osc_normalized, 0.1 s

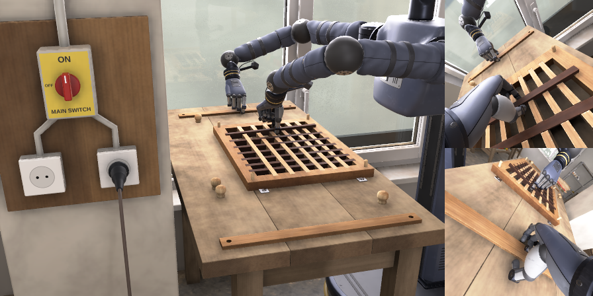R 496 -453 -3, 0 2 -100, -1 100 2, 28, tips 17 17 107, 16 77 108, 6 43 75, -10 40 66, -22 39 60. L 447 -145 28, -7 0 -100, -1 100 0, 2, tips 16 -35 124, 16 -59 125, 6 -45 62, -10 -43 56, -22 -42 51. Base. Camera 932 1356 587, -18 -91 -37, -98 20 -2

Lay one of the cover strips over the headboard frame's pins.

[0.000, 0.000, 0.000, 0.000, 0.000, 0.000, 0.41, 0.000, 0.000, 0.000, 0.000, 0.000, 0.000, 0.000, 0.000, 0.000, 0.000, 0.000, 0.000, 0.000, 0.000, 0.000, 0.004, 0.003, -0.006, 0.000, -0.027, 0.010, 1.00, 0.000, 0.000, 0.000, 0.000, 0.000, 0.000, 0.000, 0.000, 0.000, 0.000, 0.000, 0.000, 0.000, 0.000, 0.000, 0.000, 0.000, 0.000]
